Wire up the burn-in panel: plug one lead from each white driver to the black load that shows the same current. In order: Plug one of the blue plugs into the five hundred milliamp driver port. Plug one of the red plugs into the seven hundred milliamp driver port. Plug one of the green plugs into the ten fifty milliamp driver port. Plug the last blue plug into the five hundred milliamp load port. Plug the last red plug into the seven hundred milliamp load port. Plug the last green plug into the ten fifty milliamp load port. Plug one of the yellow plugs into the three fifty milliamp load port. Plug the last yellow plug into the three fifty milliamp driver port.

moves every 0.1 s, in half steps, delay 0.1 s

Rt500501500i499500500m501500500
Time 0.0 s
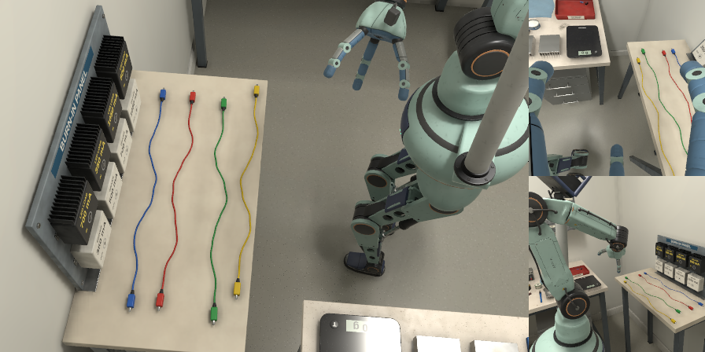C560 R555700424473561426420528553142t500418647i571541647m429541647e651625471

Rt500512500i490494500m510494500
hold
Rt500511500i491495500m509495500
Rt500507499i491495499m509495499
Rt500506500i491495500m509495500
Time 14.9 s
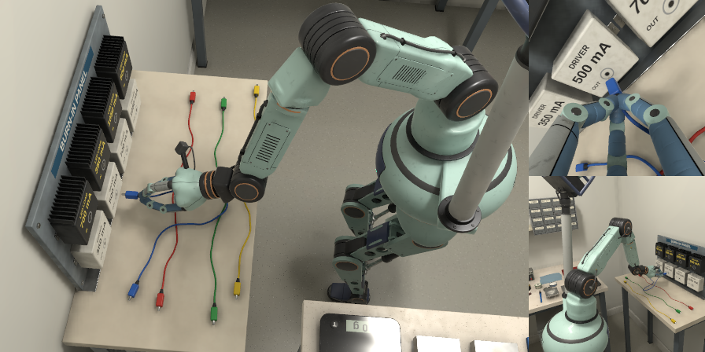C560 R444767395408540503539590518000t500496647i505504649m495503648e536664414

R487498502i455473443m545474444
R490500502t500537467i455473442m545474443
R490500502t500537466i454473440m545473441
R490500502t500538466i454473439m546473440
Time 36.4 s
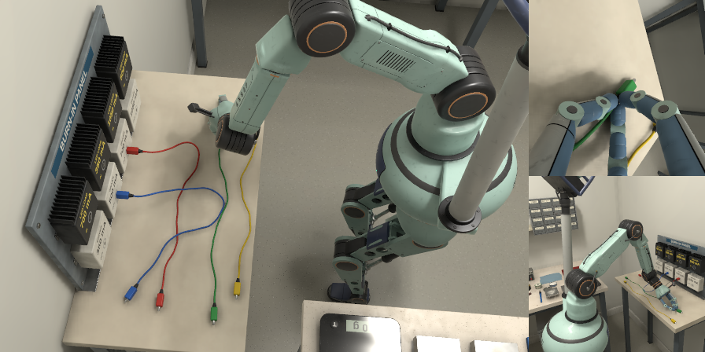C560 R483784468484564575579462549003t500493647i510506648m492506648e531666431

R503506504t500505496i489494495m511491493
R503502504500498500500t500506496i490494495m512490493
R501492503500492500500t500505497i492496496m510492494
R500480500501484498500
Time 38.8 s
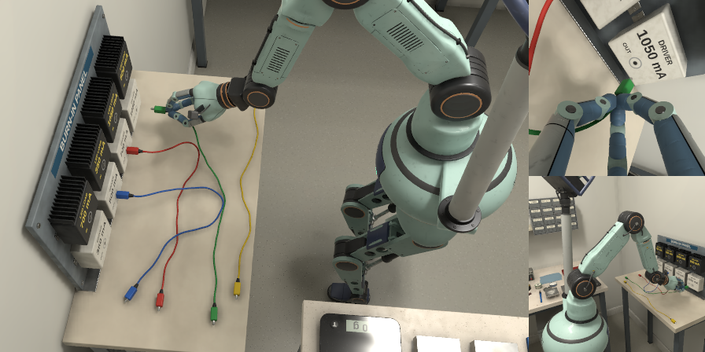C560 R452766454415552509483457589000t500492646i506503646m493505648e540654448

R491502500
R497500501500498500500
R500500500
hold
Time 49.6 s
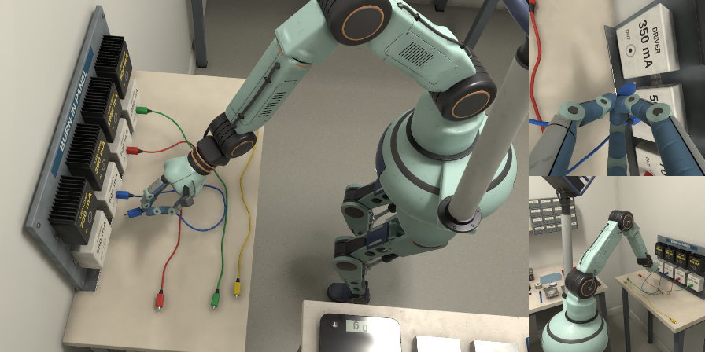C560 R448758390426559466438460567000t500492648i503502645m493505648e543651427

R513464591499522502500t500517490i485491489m521487485
R513464591498522504500t500518489i484490488m522487484
R512464592500522504500t500519489i483490488m523486483
R511464594500522504500t500520488i482490487m524486482
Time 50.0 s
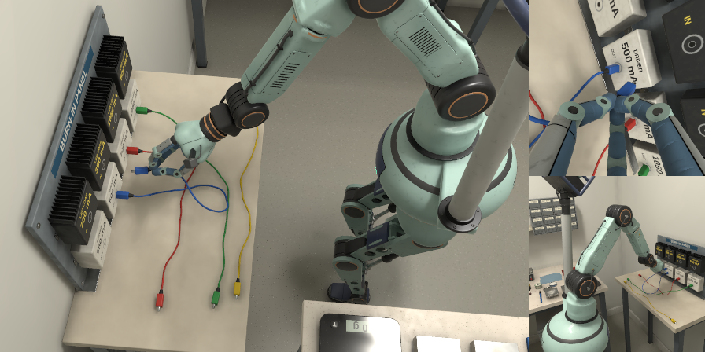C560 R451750411420557478450459577000t500492648i502502644m493504648e551644435

R512464592500522504500t500521487i482489486m525485481
R514464593500522504500i481489485m526485480
R512464592501522503500t500522486i480488484m527484479
R511464594501522503500t500523486m528484478
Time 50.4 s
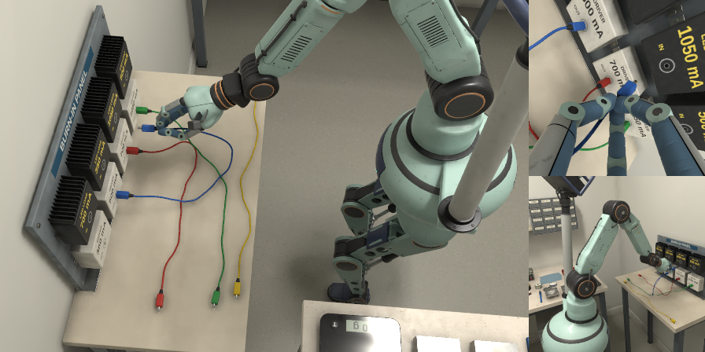C560 R453743429417554490463458583000t500492648i502502644m493504648e556639439

R508466592500522504500t500523485i479487483m529483477
R498470589500522504500m528484477
R488476578501518503500t500524484i478487481m530483475
R480486551t500522486i480488484m527484478
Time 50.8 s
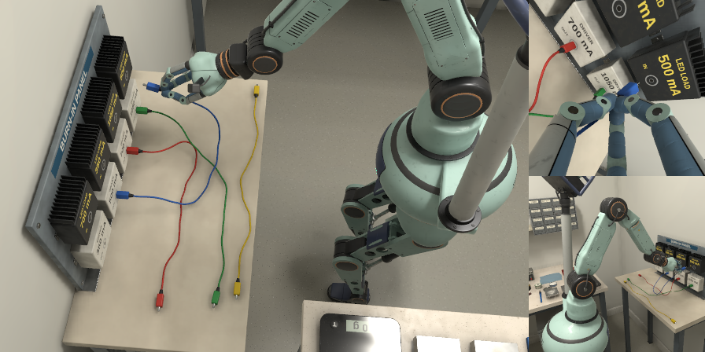C560 R454736450415552503477458588000t500492648i502501644m493504648e562636444

R479498523500504500500
R486502509
hold
hold
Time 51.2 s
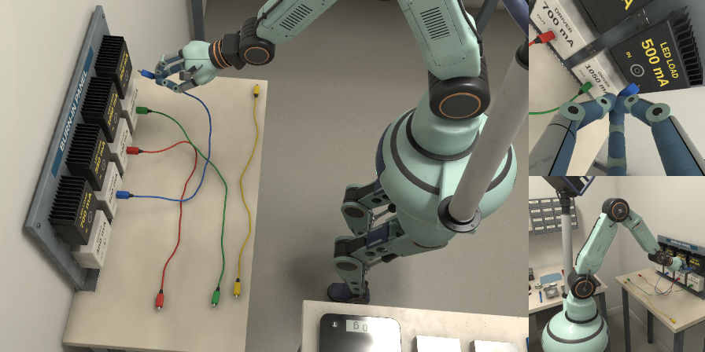C560 R450735455415552505480458588000t500492648i502502644m493504648e561637446

hold
hold
R498500499
hold
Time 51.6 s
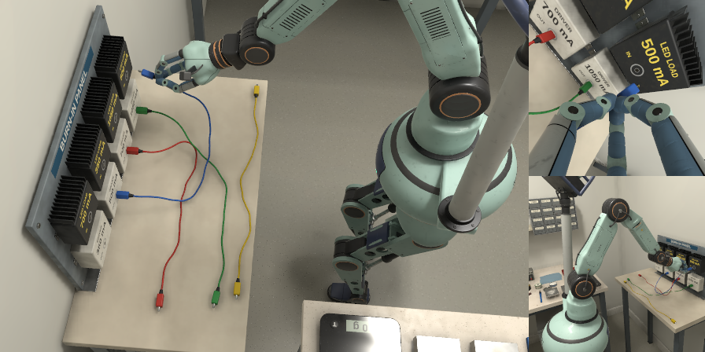C560 R450735455415552505480458588000t500492648i502502644m493504648e561637446

hold
hold
R496498500500492496500
R493498501501486489500
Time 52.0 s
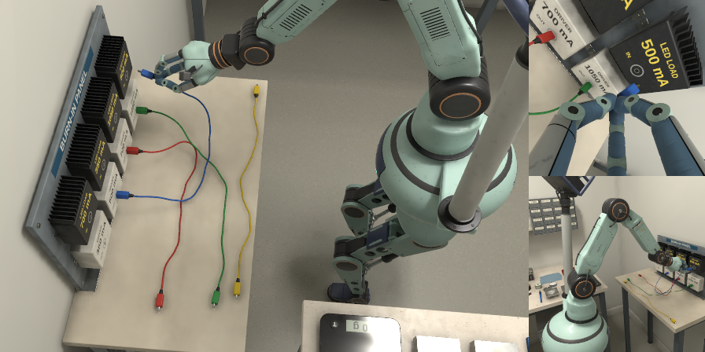C560 R450735454415553503477458588000t500492648i502502644m493504648e561637446

R494500503501486489500
R494500503502488492500
R495500502501490494500
R495498502501492494500
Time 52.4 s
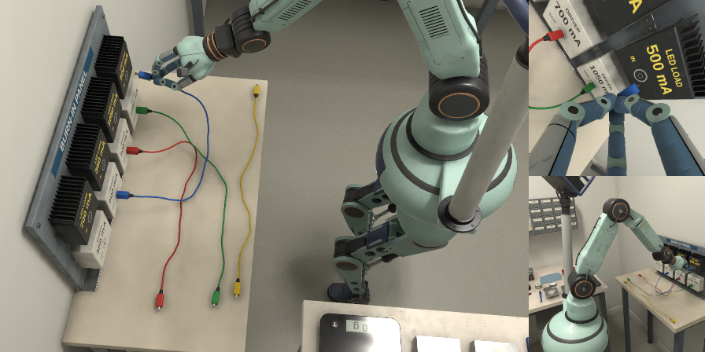C560 R449735455419558497467459585000t500492648i502502644m493504648e561637448

R495498502501492494500
R495500502501490494500
R495500502499490493500
R492498502498492495500
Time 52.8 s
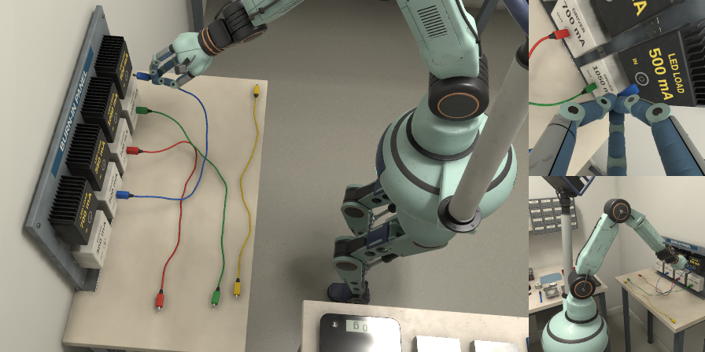C560 R448735455422562491459461582000t500492648i502502644m493504648e560637449

R490500502
R488500501501498498500
R488500501
R490500502
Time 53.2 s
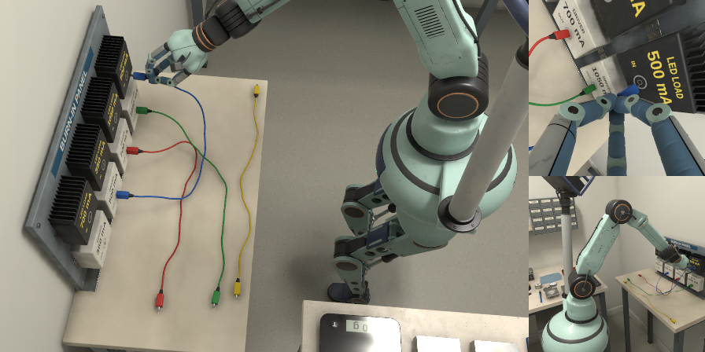C560 R445735455424564489456461581000t500492648i502502644m493504648e558638450

R490498502
R491496500
R489494499
R488494501t500526483i476486479m532482473
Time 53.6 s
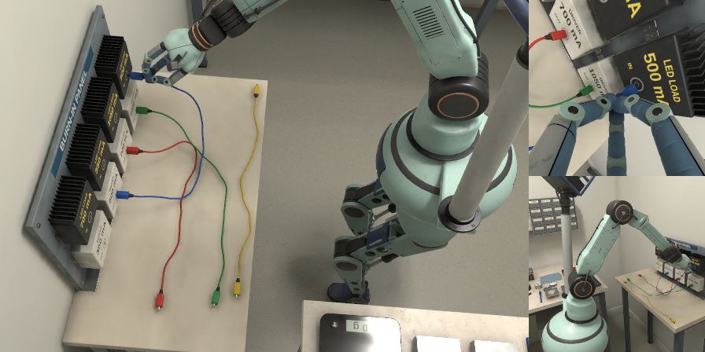C560 R444735455424564489456461581000t500492648i502501644m493503648e558639450

R490496502t500530478i472483473m536480466
Rt500533475i469481467m539480460
Rt500535472i467478462m542480454
Rt500537468i465477456m545479447
Rt500538466i464476454m546479444
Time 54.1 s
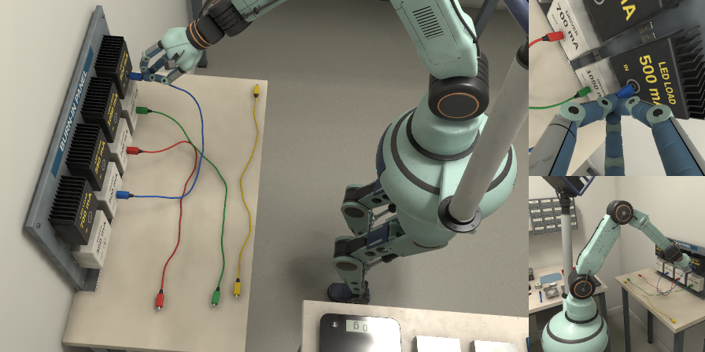C560 R443734455424564489456461581000t500494647i499503643m492499647e557639450

hold
hold
Ri469475456
Rt500517485i490477480m531498471
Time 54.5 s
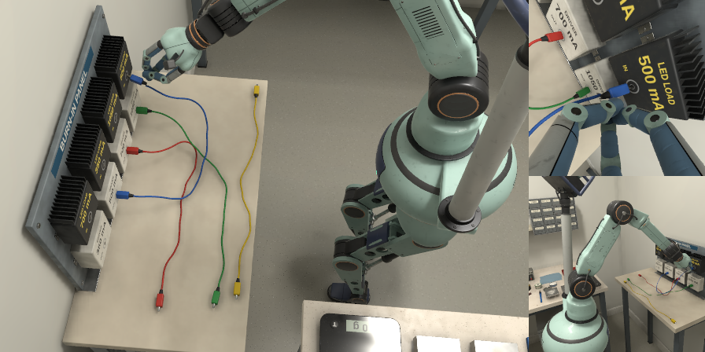C560 R442734455424564489456461581023t500513634i474505627m505481633e557639450

R500500500t500512489m527500476
Rt500512490i497477487
R500500500499500502500t500478515i532497521m492522513
R501502498499502506500t500477516
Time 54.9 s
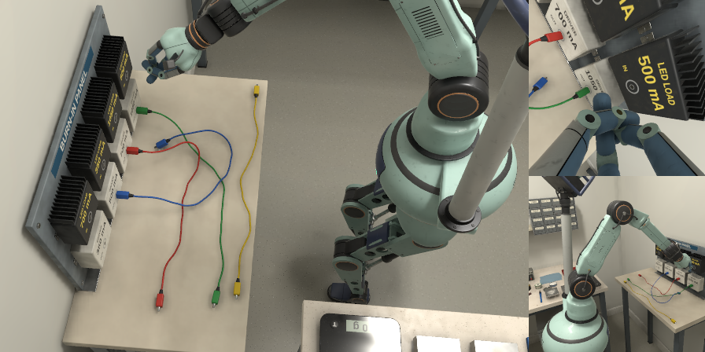C560 R442734455424564489456461581030t500519631i471505625m504480635e557639450

R501502498501504512500
R499502497500504513500
R499502497499504515500
R498502499498508521500
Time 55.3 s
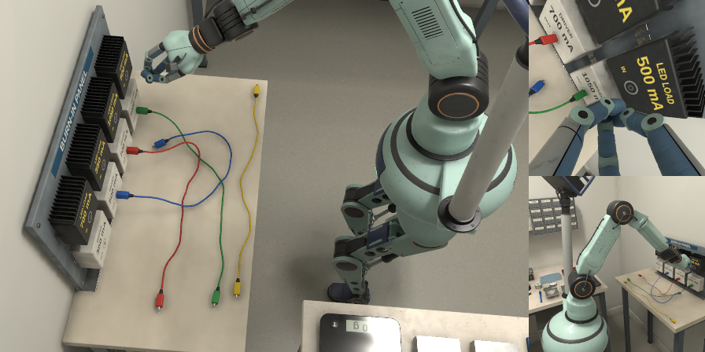C560 R442734455418557491462458582005t500502644i487505639m490489645e557640449

R498502499499510527500
R498504499500510530500i517497507m506512501
R497504501500512530500
R497502501498512529500i517497507
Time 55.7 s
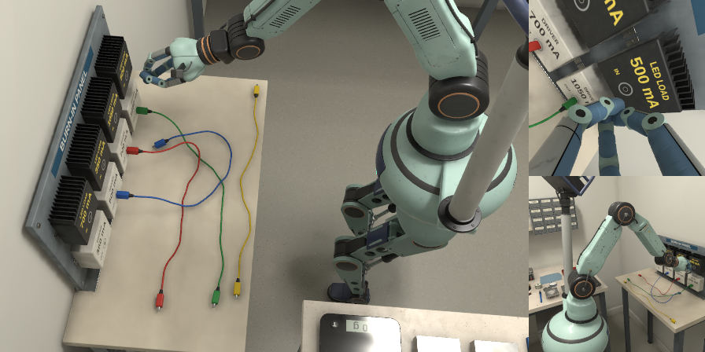C560 R442734455408539497477453585003t500501645i488506639m490489646e553642449

R498502499500510530500t500495502i516497507
R498504499500510530500t500496501i514497506
R496504500498510529500t500497501m507510500
R491502500500506518500i513496505m508509500
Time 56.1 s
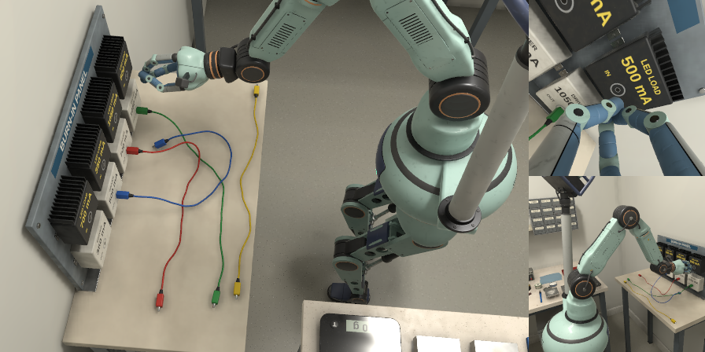C560 R441734455402519505494450586002t500500644i489506640m490490646e546648448

R488502501t500498501i512496505m509509500
R488500501
R488500501
R491500500
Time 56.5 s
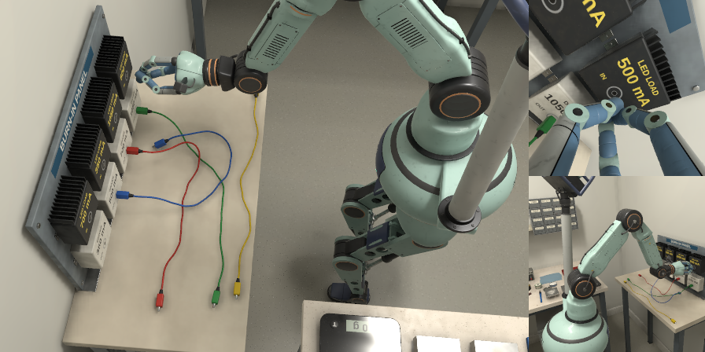C560 R439735455401514507499450587002t500500644i490506639m490490646e544650448

hold
hold
hold
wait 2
R497500501
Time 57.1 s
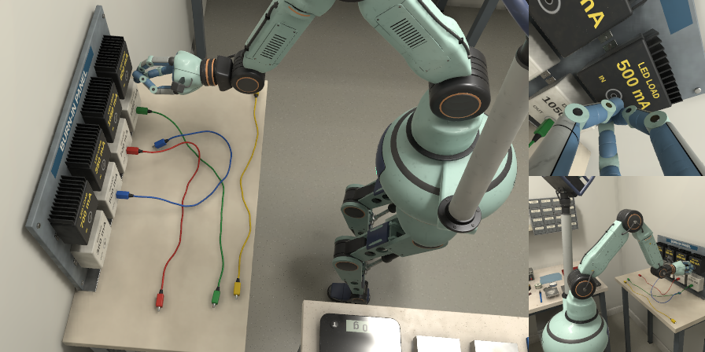C560 R438735455401514506499450587002t500500644i490506639m490490646e544650448

hold
R500500500
R504500500t500497501i511499505m507507499
Rt500493502i514501506m504509500
